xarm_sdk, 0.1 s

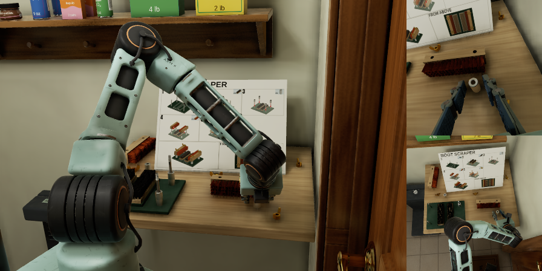R 541 -46 853, 62 37 -70, 50 -87 -1, 41. Base. Camera -380 -496 1414, 78 52 -35, 54 -84 -5
arm.set_servo_cartesian([541.0, -45.6, 852.8, -179.3, -45.9, 29.5])
arm.set_gripper_position(250)
base.move(0.0, 0.0, 0.0)

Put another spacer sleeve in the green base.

arm.set_servo_cartesian([541.4, -45.4, 849.4, -179.4, -45.9, 29.6])
base.move(-0.1, 0.0, 0.0)
